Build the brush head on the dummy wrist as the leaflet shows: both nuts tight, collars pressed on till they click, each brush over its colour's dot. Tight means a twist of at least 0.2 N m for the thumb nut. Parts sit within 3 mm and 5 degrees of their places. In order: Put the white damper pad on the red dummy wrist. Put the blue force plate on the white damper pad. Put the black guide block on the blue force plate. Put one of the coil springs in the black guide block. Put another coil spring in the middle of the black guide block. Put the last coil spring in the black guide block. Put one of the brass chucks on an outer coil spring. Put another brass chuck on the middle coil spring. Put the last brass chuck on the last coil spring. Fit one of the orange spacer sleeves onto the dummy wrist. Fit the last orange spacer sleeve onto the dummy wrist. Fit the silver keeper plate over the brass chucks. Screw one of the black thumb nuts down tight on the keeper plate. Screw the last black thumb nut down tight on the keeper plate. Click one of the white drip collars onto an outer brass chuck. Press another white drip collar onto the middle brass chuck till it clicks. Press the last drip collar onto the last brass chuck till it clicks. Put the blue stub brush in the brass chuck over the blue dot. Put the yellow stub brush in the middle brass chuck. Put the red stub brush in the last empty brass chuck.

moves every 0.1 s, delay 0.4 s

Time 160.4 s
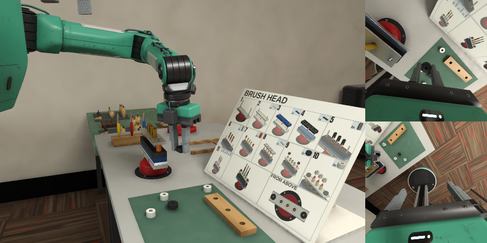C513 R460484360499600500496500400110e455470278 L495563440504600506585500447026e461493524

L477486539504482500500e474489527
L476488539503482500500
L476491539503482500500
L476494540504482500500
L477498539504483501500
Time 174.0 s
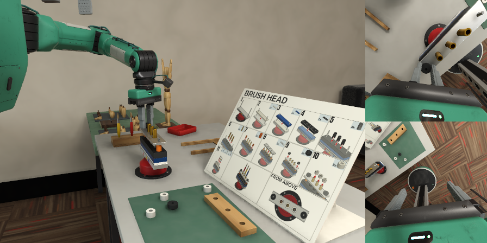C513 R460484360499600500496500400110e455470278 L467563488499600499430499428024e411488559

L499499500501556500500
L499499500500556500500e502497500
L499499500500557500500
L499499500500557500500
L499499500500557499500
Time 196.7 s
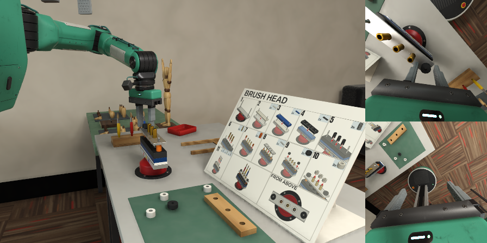C513 R460484360499600500496500400110e455470278 L467563488499600499422499562041e412487559

L499476495500484500500e504493499
L501475492500482500500e509492497
L503476489500481500500
L504480484500480500500
L504484481500481500500
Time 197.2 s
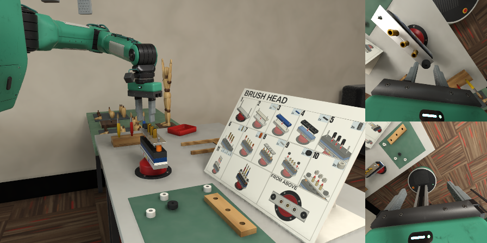C513 R459484360499600500496500400110e455470278 L467556487499600499414500551041e410486560

L505488478500481500500
L506493476500481500500
L507497475500481500500
L506500474500481500500
L506503475500481500500
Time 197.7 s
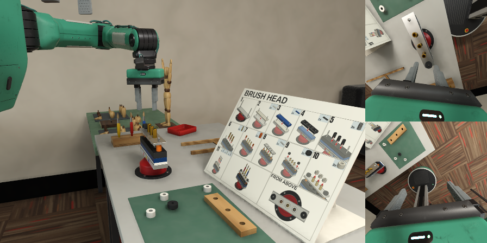C513 R460484360499600500496500400110e455470278 L470546479500600499401500514041e419483556

L506505475500481499500e526499484
L506506476499481499500
L506506475499481500500
L506507476500481500500
L507508477500481500500
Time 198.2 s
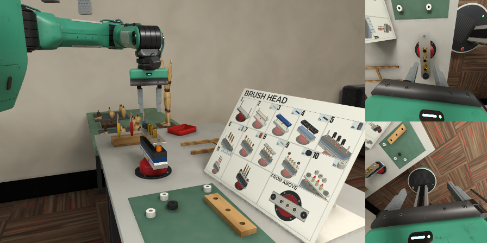C513 R460484360499600500496500400110e455470278 L474546467499600500402500482041e431483550

L506509477500481500500
L506508476499481499500
L506508476499481499500
L506509477500480500500e520505480
L506509477500480500500e520503478
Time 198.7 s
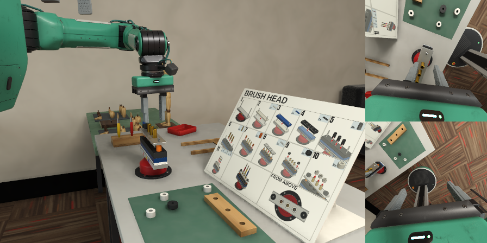C513 R460484360499600500496500400110e455470278 L478550455499600500414500449041e444485542

L506508477500481500500
L505509477500481500500
L505510477500481500500
L506510478499481499500
L506510478499481499500
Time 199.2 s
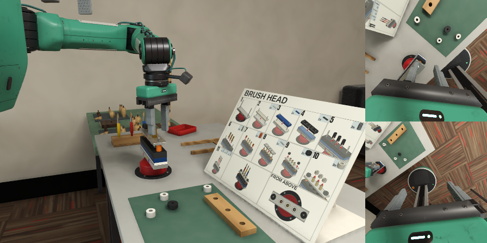C513 R460484360499600500496500400110e455470278 L482556442500600500438500421041e455487531

L505511478500481500500
L505511478500481500500
L506512479499481500500
L505513479499481500500e510509480
L505514481500481499500
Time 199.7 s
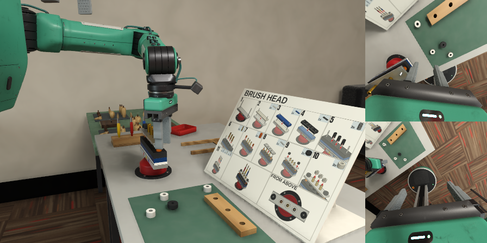C513 R460484360499600500496500400110e455470278 L486562429499600501473500404041e465493518

L505516481500481499500
L504517483500481500500
L504518485499481500500
L503520488499481500500
L502521491500483500500
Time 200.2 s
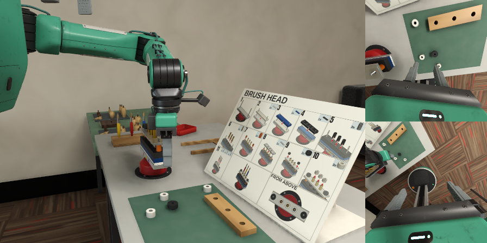C513 R460484360499600500496500400110e455470278 L490570418499600501509501400041e470499507

L500518495500487500500
L500513498500491499500
L499507500500495499500
L499502500
hold
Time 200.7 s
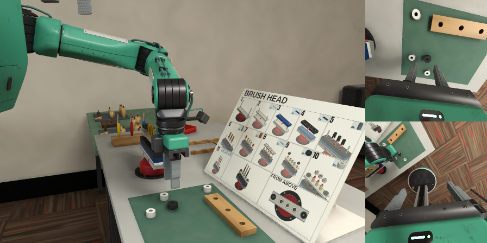C513 R460484360499600500496500400110e455470278 L491580412498600500538501407041e472506501

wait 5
L499499501
L499499502
hold
hold
hold
L500502500499497500500
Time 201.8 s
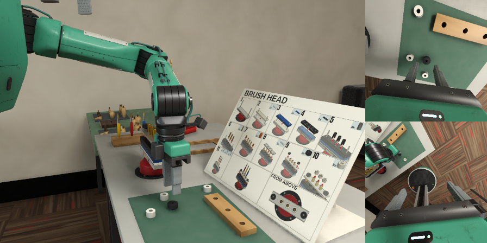C513 R460484360499600500496500400110e455470278 L491583412499600500543501410041e471508500

L500505500499494500500e500502498
L499510500500492500500
L499515500500493500500
L499519500500496500500
L499519500
L499515500
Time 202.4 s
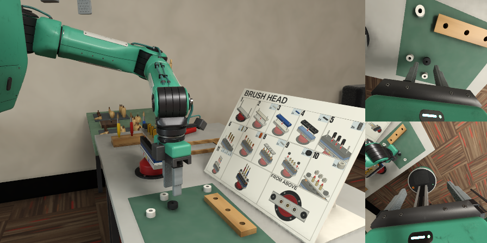C513 R460484360499600500496500400110e455470278 L492584412499600500549500413041e471509500

L499510500
L499505500
hold
hold
L499499501500500500460
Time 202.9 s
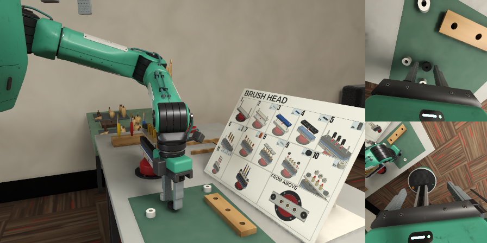C513 R460484360499600500496500400110e455470278 L492593412499600500553500415041e470514499

hold
hold
hold
hold
hold
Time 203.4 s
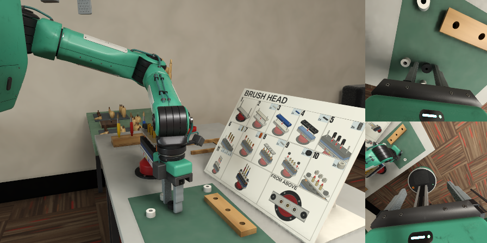C513 R460484360499600500496500400110e455470278 L492594412499600500553500415026e470515499

L499490500500497499500
L499481502500494499500
L499473506501489498500e502486506
L497469510502485497500e502483508
L495468515503483497500
L494470519503483497500
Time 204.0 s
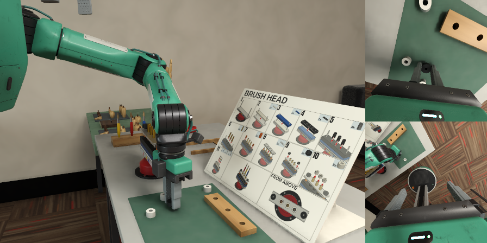C513 R460484360499600500496500400110e455470278 L492591412500600500557500418024e470513500

L494471523503483498500
L493473525503483498500
L492475527504483498500
L492476528504482498500e493486518
L491477528504482498500e492486520
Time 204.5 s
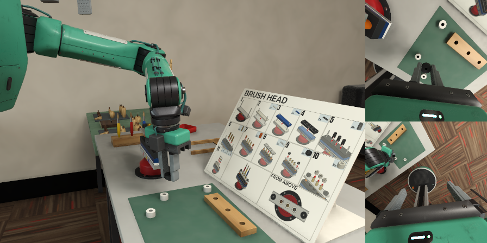C513 R460484360499600500496500400110e455470278 L490575421504600505579500438024e469505507

L490478529504483499500e491488519
L491479530504483499500e490489519
L491480531504482499500e489488519
L490483531504483499500
L490488529504485500500
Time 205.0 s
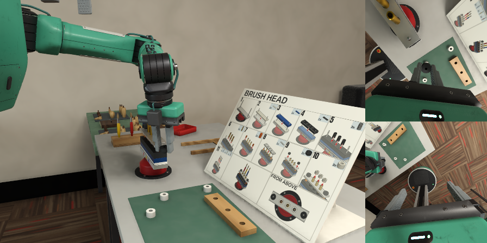C513 R460484360499600500496500400110e455470278 L485563435505599514594500466024e464498518

L493498520503488500500
L496506511502493500500
L498507504501497500500
hold
L499500500
